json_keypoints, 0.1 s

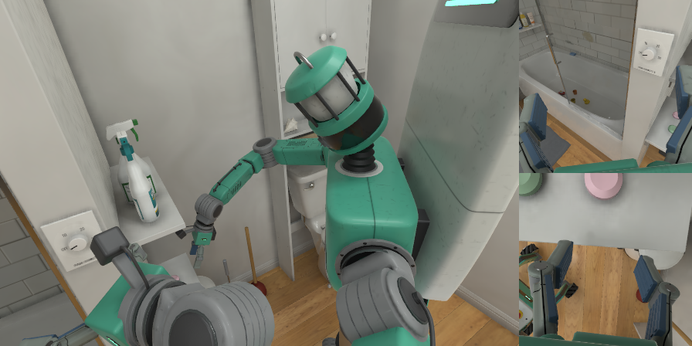R 580 -71 877, 34 25 -91, 58 -81 0, 65. L 395 422 1338, 97 -19 -16, -16 -97 18, 116. Base. Camera 92 598 1602, 26 -85 -46, -97 -23 -11
{"right": {"points": [539.1, -101.0, 985.5, 555.4, -36.9, 876.8, 605.1, -105.9, 876.8]}, "left": {"points": [278.7, 444.7, 1357.5, 383.7, 355.6, 1350.3, 405.9, 487.5, 1325.9]}, "base": [0.0, 0.0, 0.000]}

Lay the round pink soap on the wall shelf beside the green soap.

{"right": {"points": [503.1, -136.7, 996.1, 521.6, -73.2, 887.3, 568.8, -143.9, 887.3]}, "left": {"points": [279.0, 444.8, 1357.4, 384.1, 355.9, 1350.1, 406.2, 487.8, 1325.7]}, "base": [-0.1, 0.0, 0.000]}
